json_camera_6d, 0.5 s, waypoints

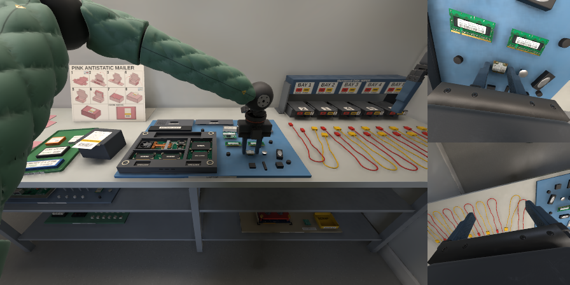R 507 -85 396, 0 83 56, -100 0 0, 110. L 140 30 624, 1 83 56, 100 -2 2, 39. Head 0 33. Camera 1256, 0 -83 -56
{"right": {"position": [0.507, -0.085, 0.396], "rotation": [0.001, 0.556, -0.831, -1.000, 0.002, 0.000], "gripper": 0.110}, "left": {"position": [0.140, 0.030, 0.624], "rotation": [-0.028, -0.560, 0.828, 1.000, -0.022, 0.019], "gripper": 0.039}, "head": [0.001, 0.584]}

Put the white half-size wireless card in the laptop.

{"right": {"position": [0.507, -0.085, 0.396], "rotation": [0.001, 0.556, -0.831, -1.000, 0.002, 0.000], "gripper": 0.110}, "left": {"position": [0.140, 0.030, 0.625], "rotation": [-0.027, -0.557, 0.830, 1.000, -0.020, 0.020], "gripper": 0.030}, "head": [0.001, 0.584]}
